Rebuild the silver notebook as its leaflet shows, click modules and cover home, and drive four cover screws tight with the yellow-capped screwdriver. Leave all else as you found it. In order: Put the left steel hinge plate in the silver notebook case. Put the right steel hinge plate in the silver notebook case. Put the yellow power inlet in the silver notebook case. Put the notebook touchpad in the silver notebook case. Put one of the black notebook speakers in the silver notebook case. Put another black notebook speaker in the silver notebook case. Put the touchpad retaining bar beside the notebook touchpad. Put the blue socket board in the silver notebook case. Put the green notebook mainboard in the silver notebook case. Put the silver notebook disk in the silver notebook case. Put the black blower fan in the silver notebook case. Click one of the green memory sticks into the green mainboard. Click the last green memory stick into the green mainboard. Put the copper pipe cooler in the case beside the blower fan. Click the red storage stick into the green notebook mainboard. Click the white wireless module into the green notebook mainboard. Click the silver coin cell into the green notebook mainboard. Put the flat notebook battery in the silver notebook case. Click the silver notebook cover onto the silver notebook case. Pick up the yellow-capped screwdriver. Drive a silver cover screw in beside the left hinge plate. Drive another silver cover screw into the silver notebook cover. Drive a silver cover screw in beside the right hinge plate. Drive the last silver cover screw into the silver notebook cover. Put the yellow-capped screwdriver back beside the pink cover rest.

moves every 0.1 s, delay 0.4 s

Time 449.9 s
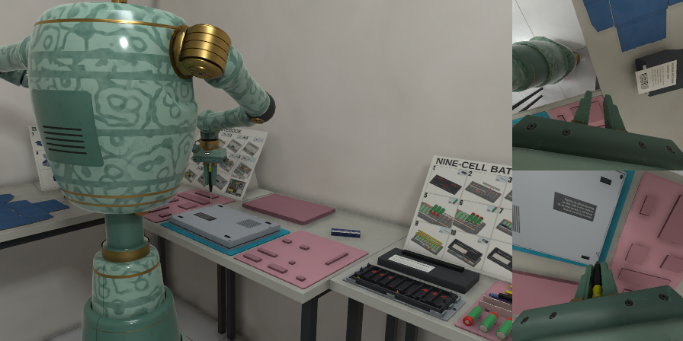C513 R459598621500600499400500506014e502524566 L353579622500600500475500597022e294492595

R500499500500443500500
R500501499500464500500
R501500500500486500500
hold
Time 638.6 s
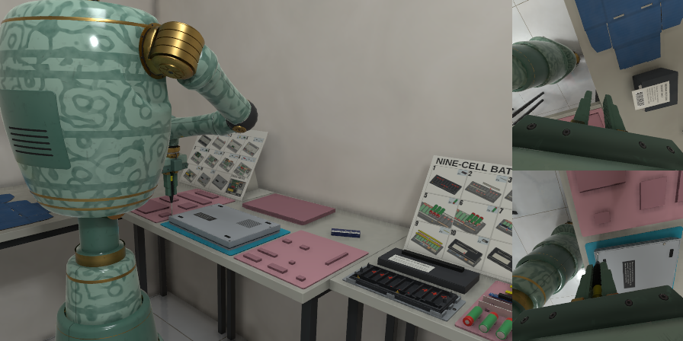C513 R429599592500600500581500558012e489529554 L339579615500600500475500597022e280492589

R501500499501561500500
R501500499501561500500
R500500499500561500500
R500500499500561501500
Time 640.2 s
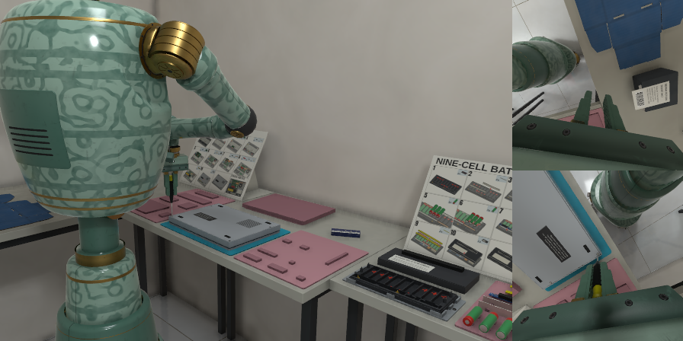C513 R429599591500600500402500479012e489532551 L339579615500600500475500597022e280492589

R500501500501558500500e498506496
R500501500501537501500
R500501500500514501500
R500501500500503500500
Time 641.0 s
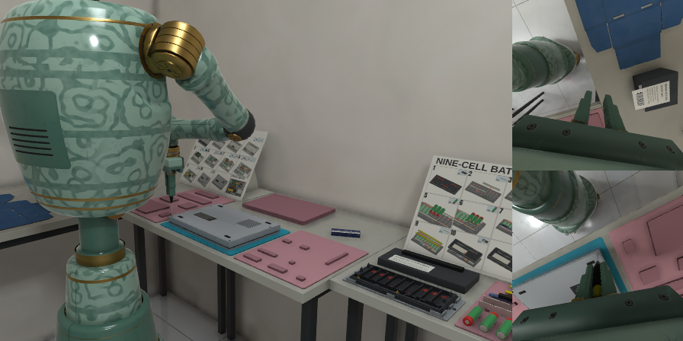C513 R429599591501600500447501585012e488534550 L340579615500600500475500597022e280492589

R500498499500450500500
R500497500500440500500
R501497499500438500500
R501496499499439500500
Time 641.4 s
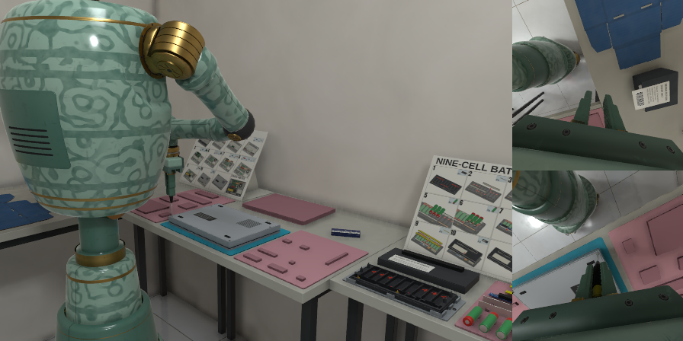C513 R429599591501600500429500571012e488534550 L339579615500600500476500597022e280492589

R501496500499440500500
R501497500499440499500
R501499500500439499500
R500499500500439500500e500501500
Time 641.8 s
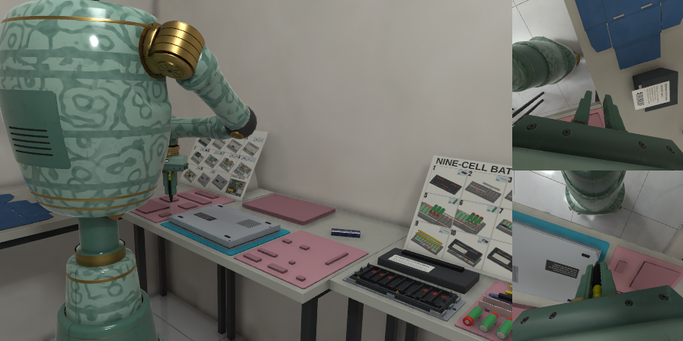C513 R429597591500600500401500489012e489532551 L340579615500600500476500597022e280492589

R500499501500440500500
R501499501500440499500
R500500501500439499500
R500500500500439499500
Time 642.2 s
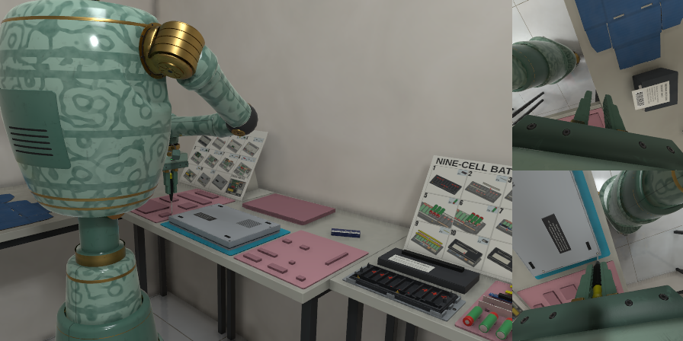C513 R429597591500600500446500416012e490531552 L339579615500600500476500597022e280492589

R500499500500440500500
R500499500500440500500
R500500499500439500500e499501499
R500500499500439499500
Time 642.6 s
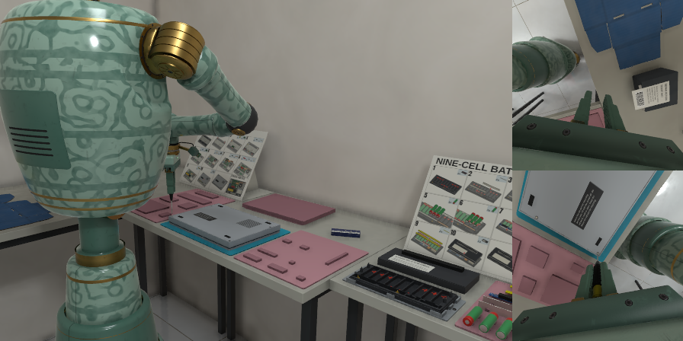C513 R430597592500600500531500405012e490531552 L339579615500600500475500597022e280492589

R500500500500440499500
R499500500500439500500
R499499500499439500500
R500499500500439500500
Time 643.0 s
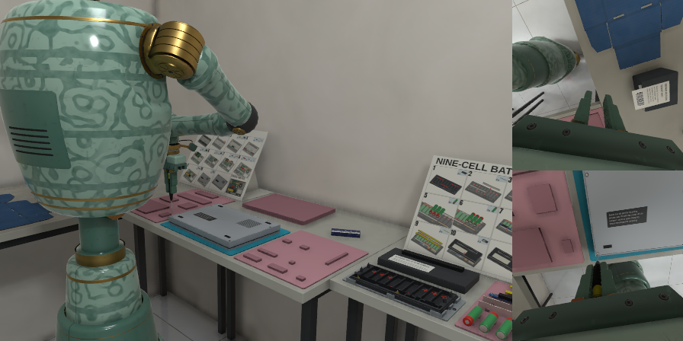C513 R430597591500600500589500454012e490530552 L340579615500600500475500597022e280492589

R500499500500444500500e500502499
R500499499500464500500
hold
R500500500500498500500
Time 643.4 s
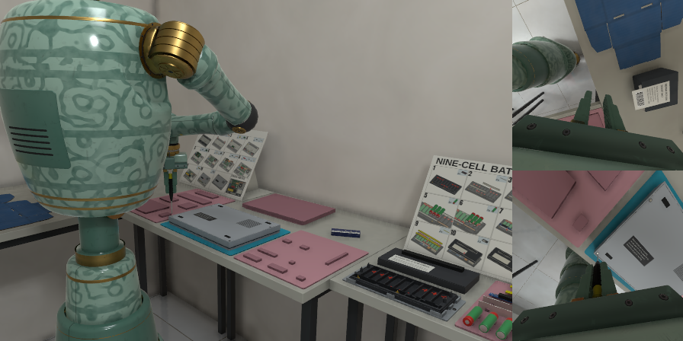C513 R429597592500600500587500549012e490529553 L339579615500600500476500597022e280492589

hold
hold
hold
hold
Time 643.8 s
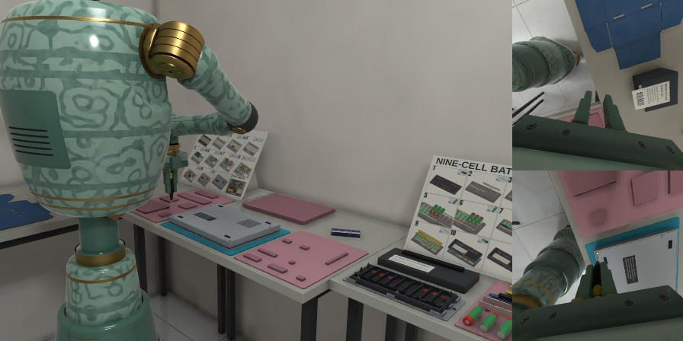C513 R429597592500600500575500567012e490530553 L339579615500600500476500597022e280492589

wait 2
R500500499500499500500
hold
R500501500
R500503500499499500500
R500504500499489500500
R500503499500477500500
R500503499500470500500
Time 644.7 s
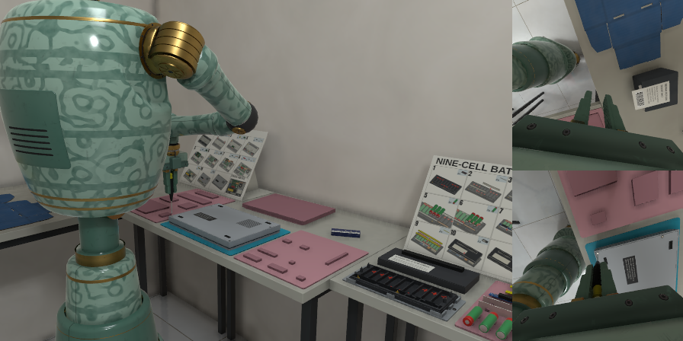C513 R429597591500600500574500567012e490530553 L339579615500600500475500597022e280492589

R500502500500474499500
R500501500500503499500
R500501500501537500500
R500501500501557501500
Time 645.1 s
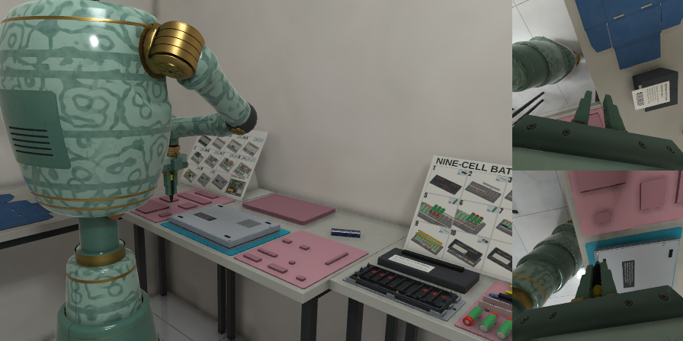C513 R429599591500600499553501585012e489530553 L339579615500600500476500597022e280492589

R500501500501562501500
R501501500501562500500
R501501499501562500500
R501501499501562501500
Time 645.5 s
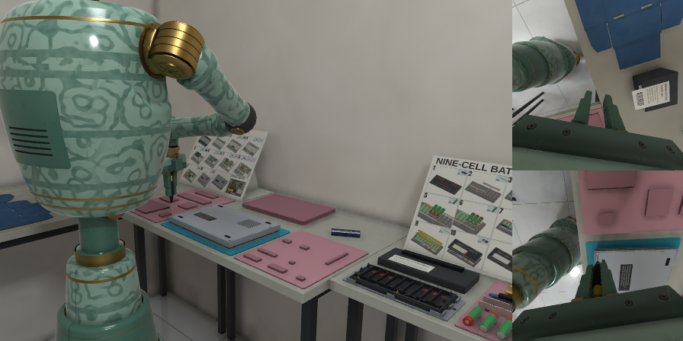C513 R429599592500600500572500569012e489530553 L339579615500600500475500597022e280492589

R501501499500562501500
R501501500500562501500
R501501500500562501500
R501501499500562500500
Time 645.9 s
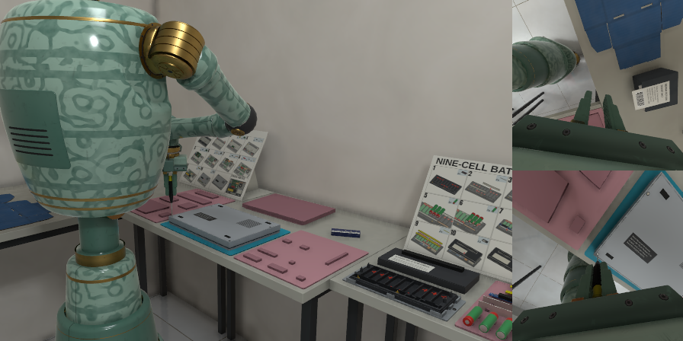C513 R429599591500600501597500476012e489531552 L339579615500600500476500597022e280492589

R500501499499562500500e498506497
R500501499499562500500
R500501499500562500500
R500501499501562500500
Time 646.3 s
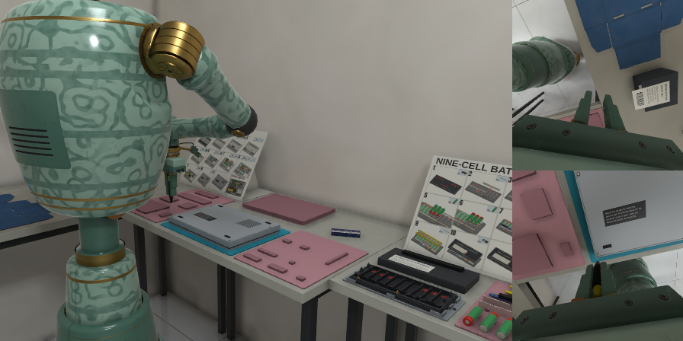C513 R430599591499600501553501415012e490532551 L339579615500600500475500597022e280492589

R499501499501562500500
R499501499500561501500
R500501500500561501500
R500501500501562501500
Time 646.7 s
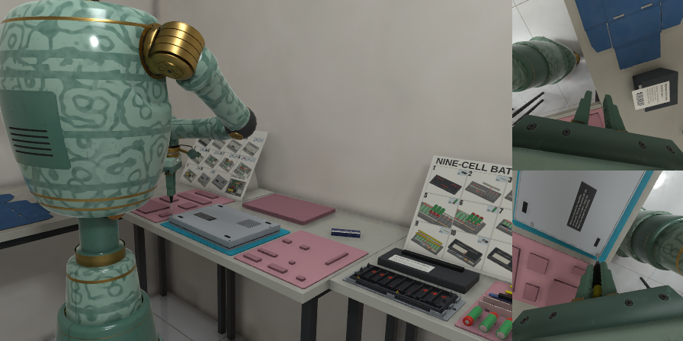C513 R429599591500600500456500410012e489534550 L339579615500600500476500597022e280492589

R500501499501562500500
R500501499501561501500
R500501500500561501500
R500501500500562501500
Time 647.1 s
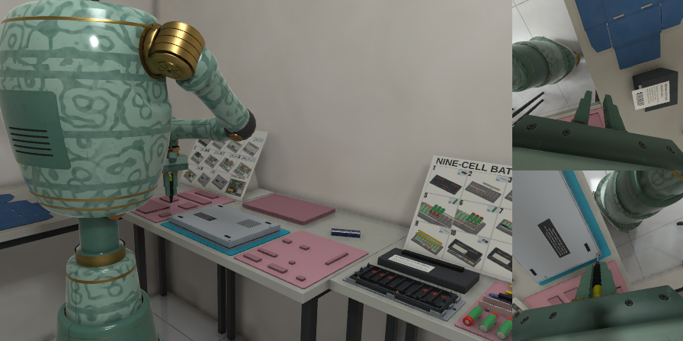C513 R429599591500600500403500477012e488535550 L339579615500600500475500597022e280492589

R500501500500559501500e497506495
R500501500500539501500
R500501500500516500500
hold
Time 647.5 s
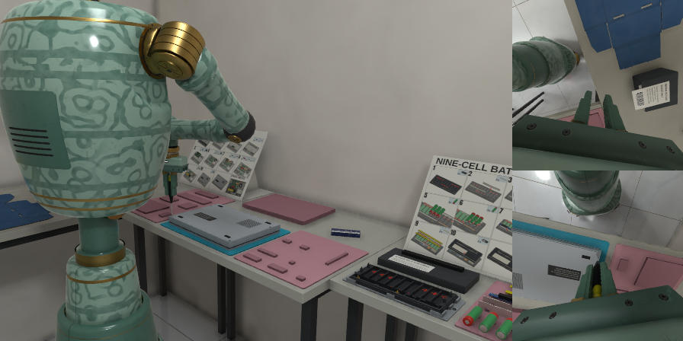C513 R429599591500600500421500561012e488536549 L339579615500600500475500597022e280492589

hold
hold
R500500499500476500500
R500498499500451500500
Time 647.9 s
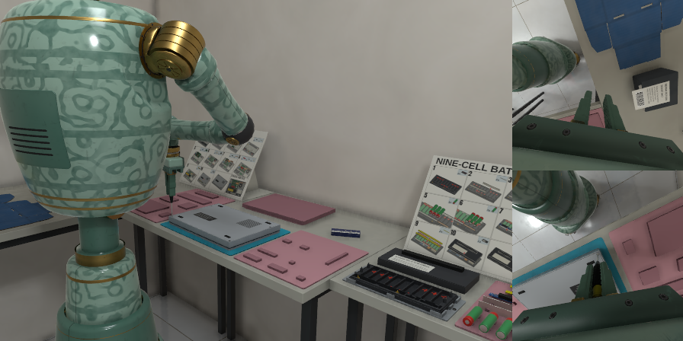C513 R429599591500600500447500585012e487537548 L340579615500600500475500597022e280492589

R501497500499439500500
R501496500499439500500
R500496500499439500500
R500497499500439499500
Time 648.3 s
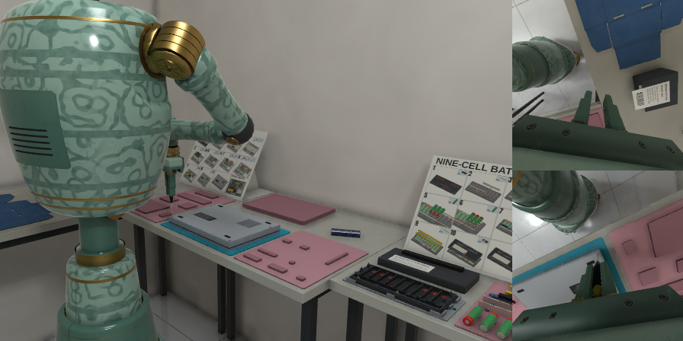C513 R429599591500600500429500571012e488536548 L340579615500600500476500597022e280492589

R500497500500439499500e501499501
R501498500500440499500
R501499500499440500500
R501499500500439500500
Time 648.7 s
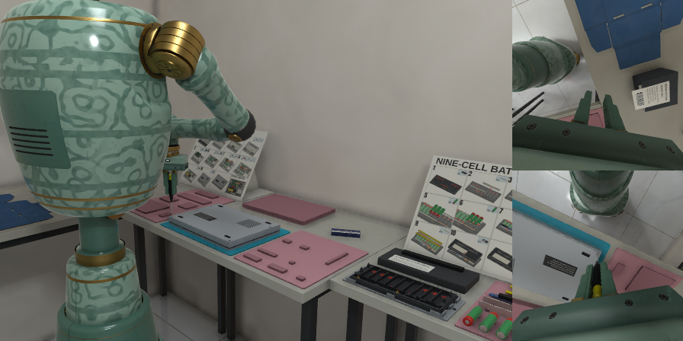C513 R429597591500600500401500489012e488534550 L339579615500600500475500597022e280492589

R500500500500439500500
R500500500500439499500
R500499500500440499500
R501499500500440500500
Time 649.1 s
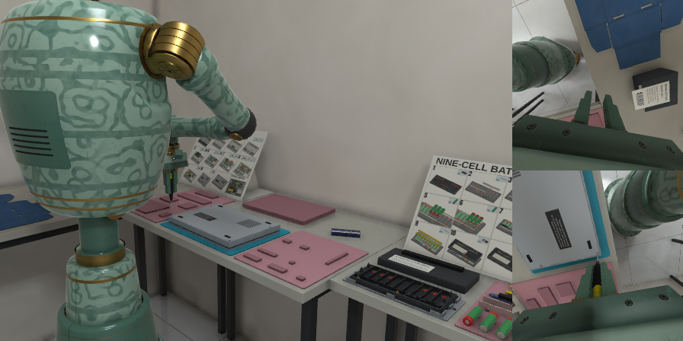C513 R429597591500600500445500416012e489533550 L339579615500600500476500597022e280492589

R501500500500439500500e501501499
R500500500500439500500
R499499500499440500500
R499499501499439500500
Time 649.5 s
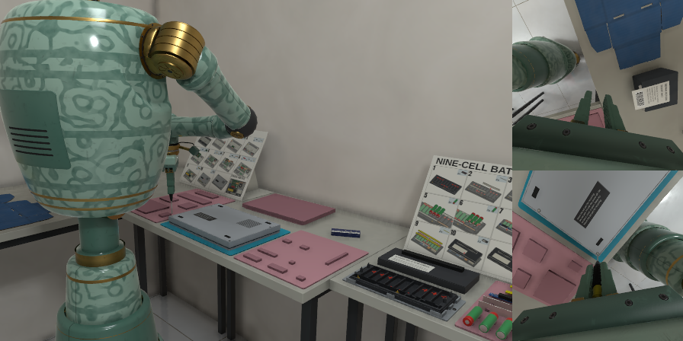C513 R429597591500600501530501405012e490532551 L339579615500600500475500597022e280492589

R499500501500439500500
R500500500500439500500
R500499499500439499500e499500500
R499499499500443499500
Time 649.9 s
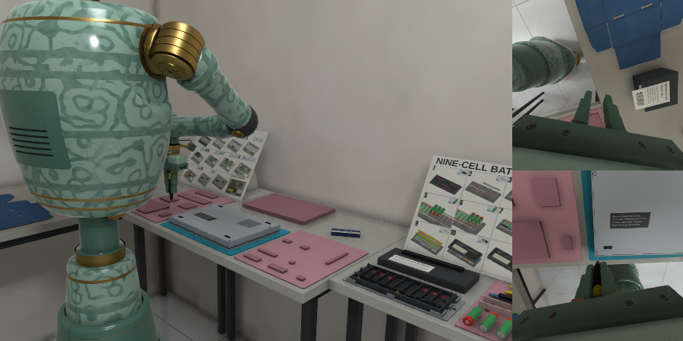C513 R429597591499600500593500463012e490532552 L340579615500600500476500597022e280492589

R499499499500464500500
R500500500
R500500500500498500500
hold
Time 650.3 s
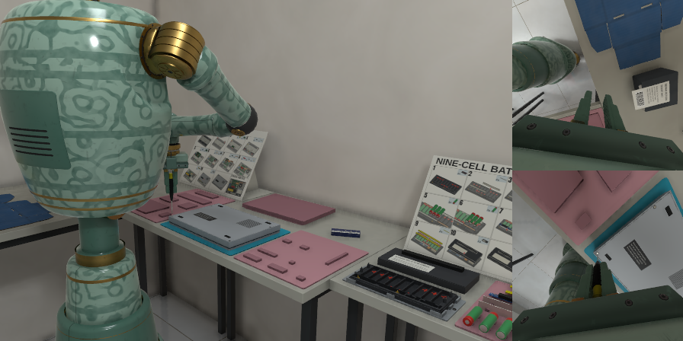C513 R429597592500600500587500549012e489531552 L340579615500600500475500597022e280492589

hold
hold
hold
hold
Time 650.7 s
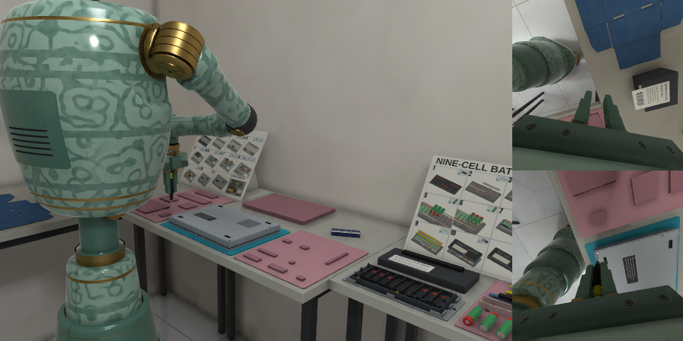C513 R429597592500600500575500567012e489531552 L340579615500600500475500597022e280492589

hold
R500501500500499500500
R500503500500497500500
R500504499500487500500
R500503499500476500500
R500502499500471500500
R500502500500476500500
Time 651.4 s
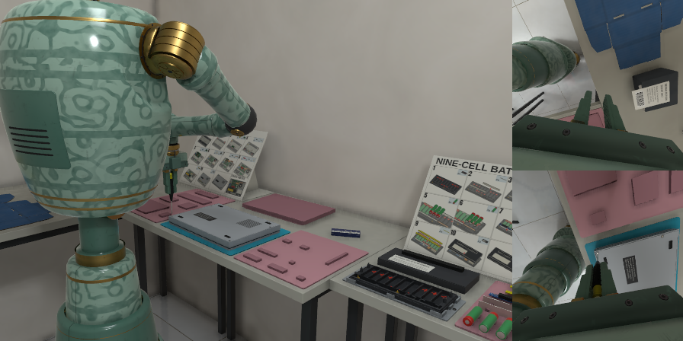C513 R429598592500600500572500569012e489531552 L339579615500600500475500597022e280492589

R500501500500506501500
R501500500500540501500
R501500500500558501500
R501500500500562500500
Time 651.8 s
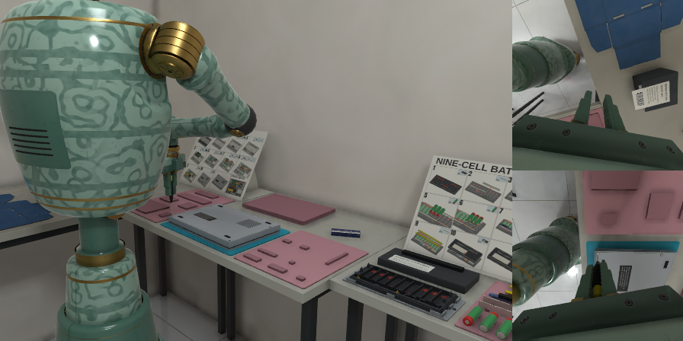C513 R429599592500600500545500589012e489532552 L339579615500600500475500597022e280492589

R501500500500561500500e499505497
R501500500500560500500
R501500499500561500500
R500500499500562499500
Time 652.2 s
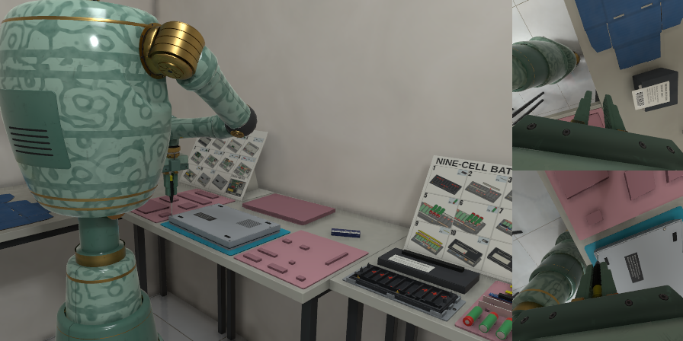C513 R429599592499600500592501538012e489532551 L339579615500600500475500597022e280492589

R500500499500561499500
R500500499500561500500
R500500499501561500500
R500500499501562500500
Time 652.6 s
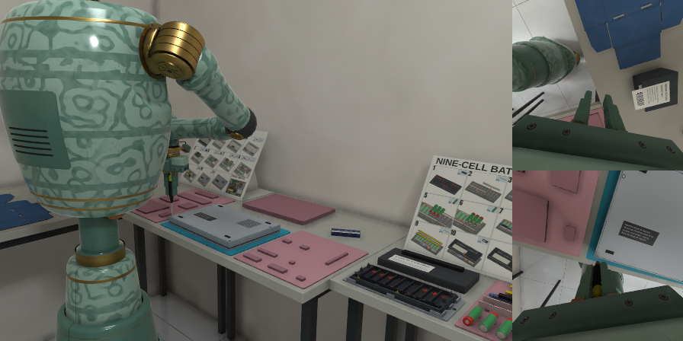C513 R430599592500600500588500453012e489534550 L340579615500600500476500597022e280492589

R500500499501561500500
R500500499501561501500e499506495
R500500499501561501500
R500500499500562501500
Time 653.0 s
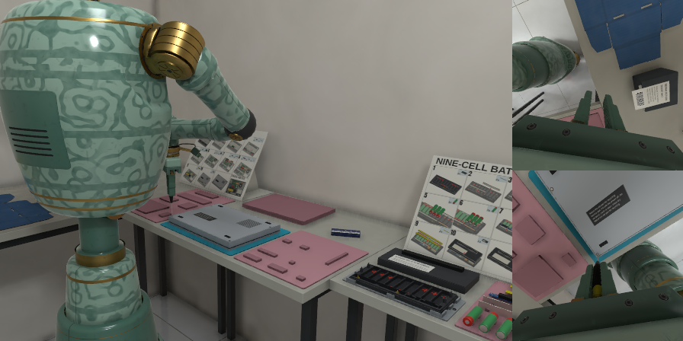C513 R430599591500600501508500400012e488534550 L339579615500600500475500597022e280492589

R500500499500562501500
R499500499500561501500
R499500500500561501500
R499500500500562501500
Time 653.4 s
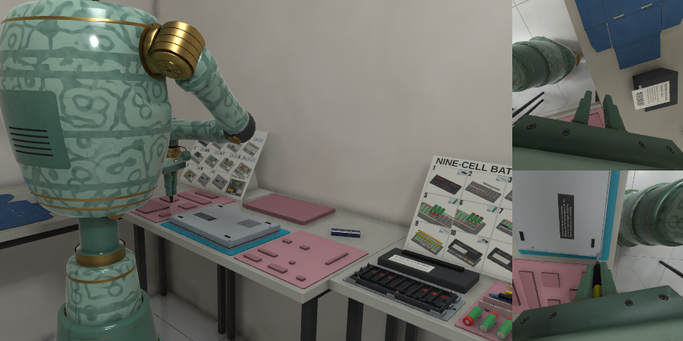C513 R430599591500600501436501423012e488536548 L339579615500600500475500597022e280492589

R500500500500561500500
R500500500500561500500
R499500500500562500500
R499500500501557500500
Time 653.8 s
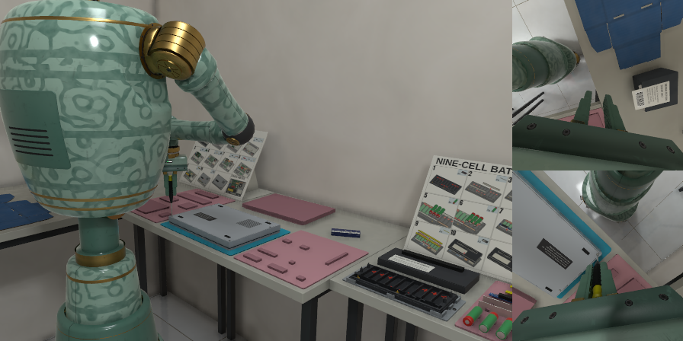C513 R429599591500600500401500513012e487538548 L339579615500600500475500597022e280492589

R500500500501536500500
R500500500500514500500
hold
hold
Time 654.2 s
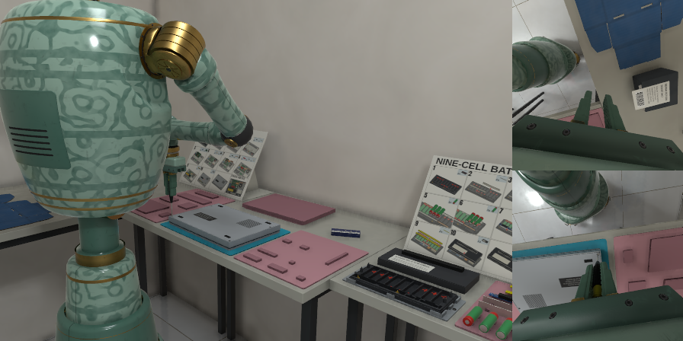C513 R429599591501600500437501577012e486539547 L339579615500600500475500597022e280492589

R500499499500476500500e500501499
R500498499500451500500
R500497499500440500500
R500496499500439500500
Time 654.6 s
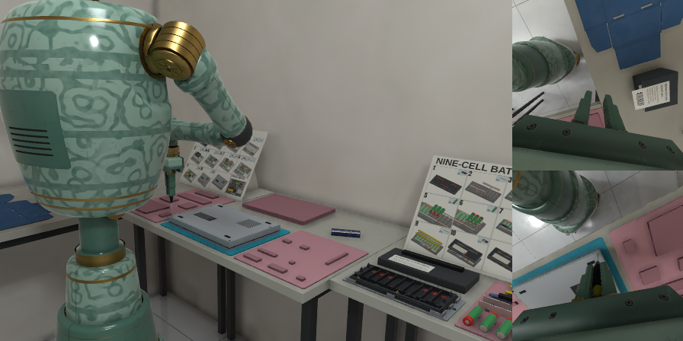C513 R429599591501600499447501585012e486539547 L339579615500600500476500597022e280492589

R501496500500439500500
R501497500499439499500
R501498500499439499500
R501498500500440500500e502499500
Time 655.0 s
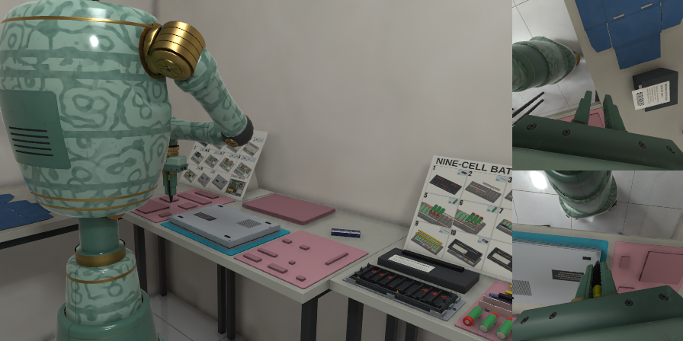C513 R429598591500600501401500511012e487538548 L339579615500600500475500597022e280492589

R501498500500440500500
R501499500500439500500
R501500500499439500500
R501500500499439499500
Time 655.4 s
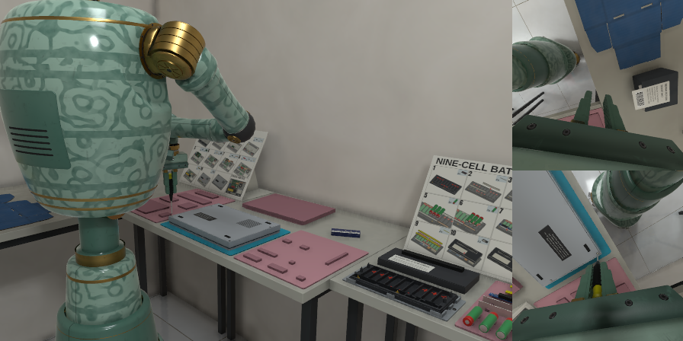C513 R429597591500600500421500439012e488536549 L339579615500600500475500597022e280492589

R500499501500440499500
R499499501500440500500e499500500
R499500500500439500500
R500500500500439500500
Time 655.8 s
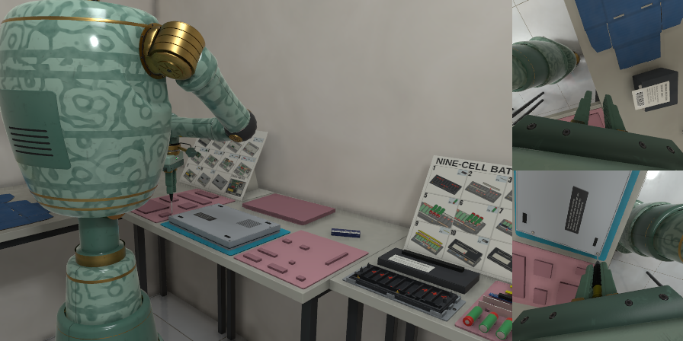C513 R430597591500600500498500400012e489534550 L339579615500600500475500597022e280492589

R500499500500440499500
R500499500500439499500
R499500500500439500500
R499500500500439500500e500501500
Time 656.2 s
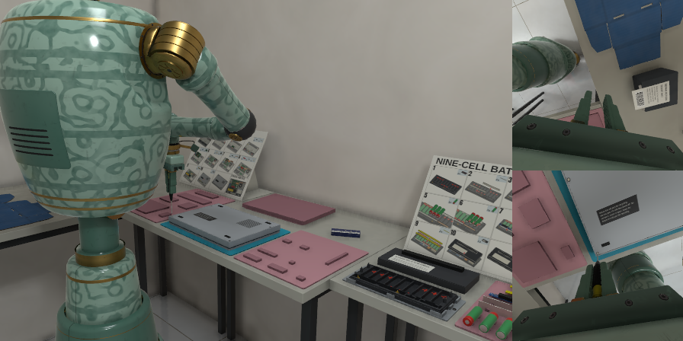C513 R429597592500600500576500435012e489534550 L339579615500600500475500597022e280492589

R500499499500440500500
R500499499500443500500
R500499500500464500500
R500500500500486500500
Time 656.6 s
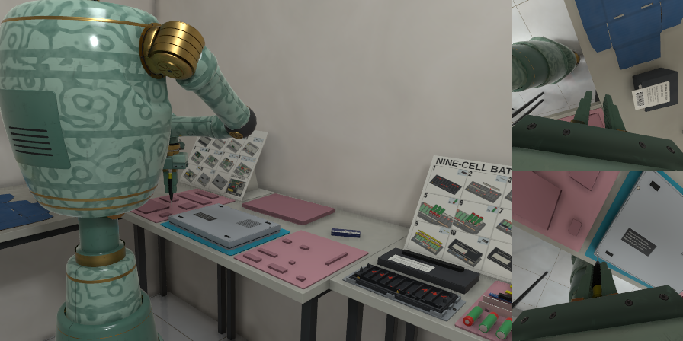C513 R429597592500600500598500518012e489533551 L339579615500600500476500597022e280492589

hold
hold
hold
hold
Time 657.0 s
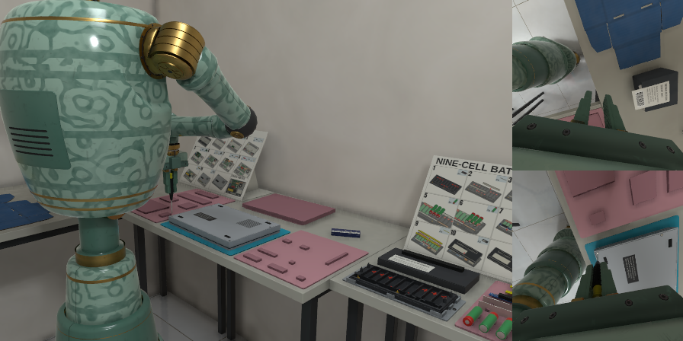C513 R429597592500600500574500567012e489533551 L339579615500600500475500597022e280492589

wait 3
R500501500
R500503500500498500500
R500504499499487500500
R500504499499476500500
R500503500500470500500
R499502500500475500500
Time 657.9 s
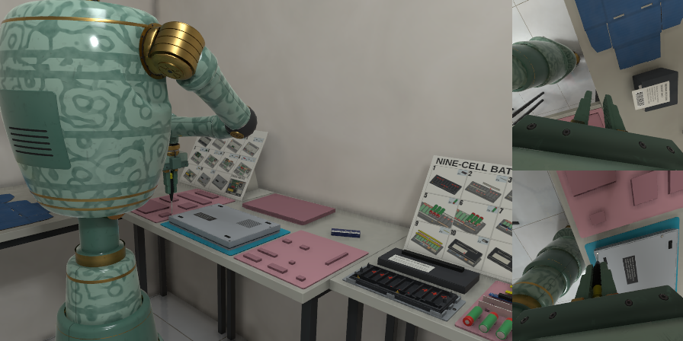C513 R429598592500600500572500569012e489533551 L339579615500600500475500597022e280492589

R500501500500506500500
R500501500500540500500e498504497
R500501500500558500500
R500501500501562500500
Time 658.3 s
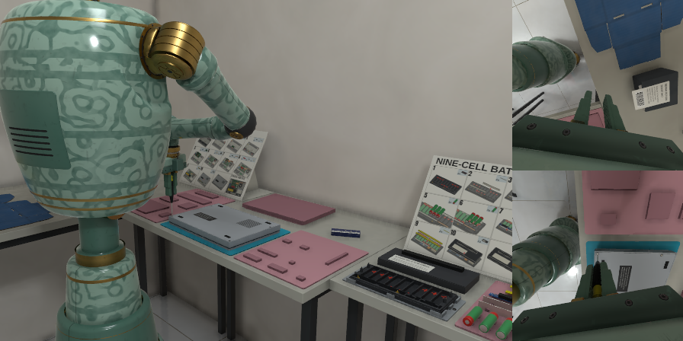C513 R429599592500600500545500589012e489533551 L339579615500600500476500597022e280492589

R500501499501562500500
R501501499501562500500
R501501499501562501500
R501501499501562501500
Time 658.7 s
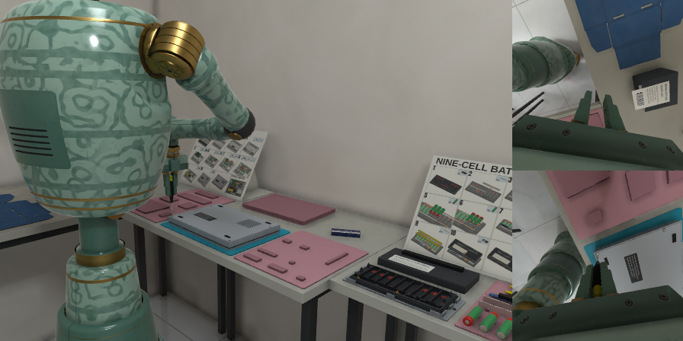C513 R429599592500600500592500540012e488534550 L339579615500600500475500597022e280492589

R501501499500562501500
R501501499500562501500
R500501499500562501500e498507495
R500501499500562500500
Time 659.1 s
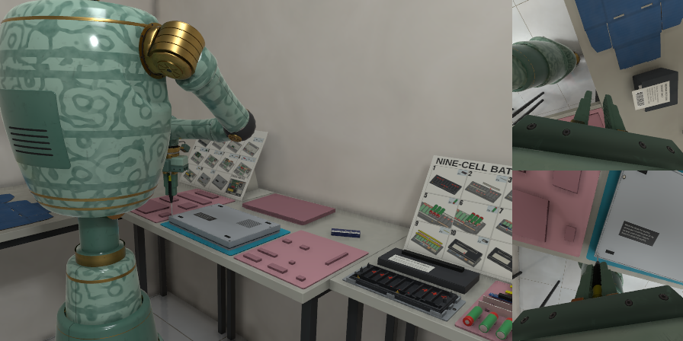C513 R429599591500600501583501444012e488535549 L339579615500600500476500597022e280492589

R500501499500561501500
R500501499500562501500
R500501499500561500500
R500501499499561500500
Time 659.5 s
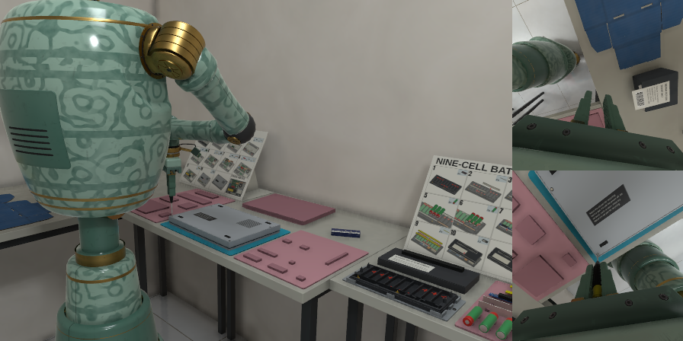C513 R430599591500600501520501402012e488537548 L339579615500600500475500597022e280492589

R499501500500562500500
R499501500500561500500
R499501499501561500500
R500501499501562500500
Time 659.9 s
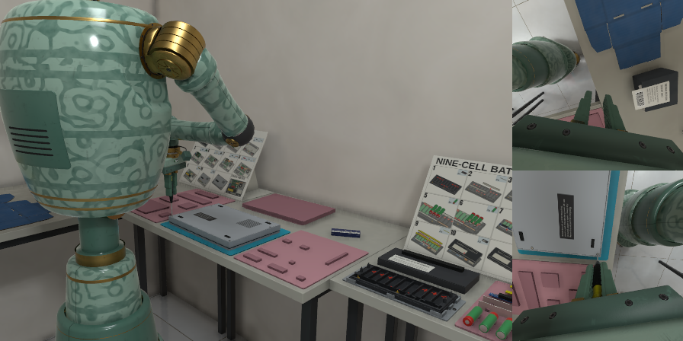C513 R429599591500600500427500431012e487538547 L339579615500600500475500597022e280492589

R500501499501561501500e497508494
R500501500501561501500
R500501500501561500500
R500501500501558500500
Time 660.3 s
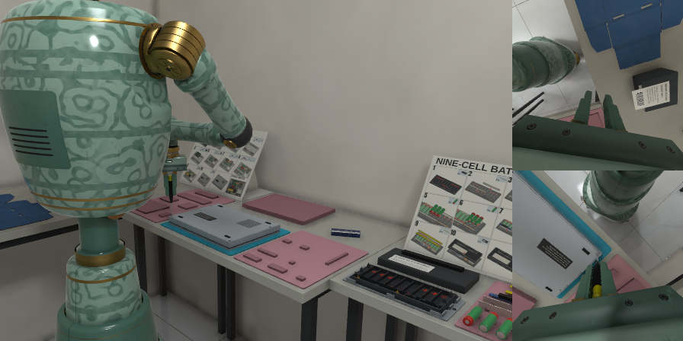C513 R429599591501600500401501513012e486540547 L339579615500600500475500597022e280492589

R500501500501537501500
hold
R500501500500502500500
hold
